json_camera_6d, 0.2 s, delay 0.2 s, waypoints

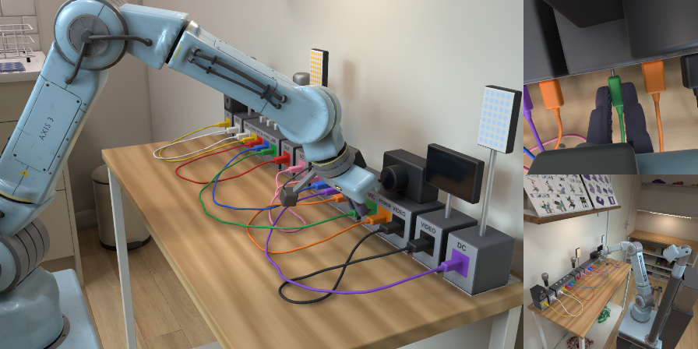R 159 51 911, 45 74 50, 44 31 -85, 11. Base. Camera 1211, -1 -94 -34
{"arm": {"position": [0.159, 0.051, 0.911], "rotation": [0.779, -0.600, 0.182, 0.435, 0.307, -0.846], "gripper": 0.011}, "base": [0.000, 0.000, 0.000]}

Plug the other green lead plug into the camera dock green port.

{"arm": {"position": [0.169, 0.050, 0.916], "rotation": [0.778, -0.602, 0.180, 0.431, 0.303, -0.850], "gripper": 0.000}, "base": [0.000, 0.000, 0.000]}
